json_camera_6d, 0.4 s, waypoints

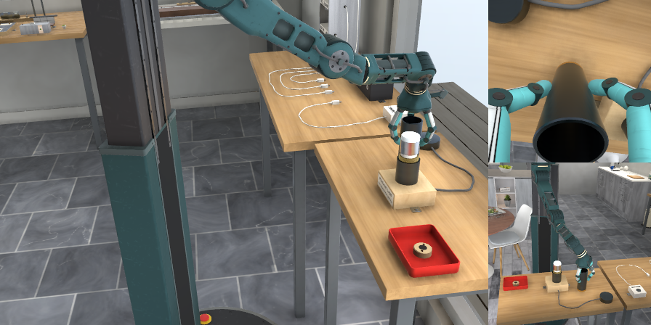R 473 -70 1528, 5 88 47, -23 47 -85, 52, tips 0 -34 152, 30 17 152, -30 17 152. Base. Camera 1579, -5 -88 -47
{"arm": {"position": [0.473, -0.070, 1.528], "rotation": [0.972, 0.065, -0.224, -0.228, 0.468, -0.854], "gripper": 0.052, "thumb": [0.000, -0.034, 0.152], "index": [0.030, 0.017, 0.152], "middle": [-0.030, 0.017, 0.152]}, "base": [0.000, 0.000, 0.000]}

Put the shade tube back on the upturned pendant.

{"arm": {"position": [0.464, -0.198, 1.455], "rotation": [0.987, 0.028, -0.160, -0.154, 0.472, -0.868], "gripper": 0.037, "thumb": [0.000, -0.019, 0.147], "index": [0.012, 0.007, 0.145], "middle": [-0.012, 0.007, 0.144]}, "base": [0.000, 0.000, 0.000]}
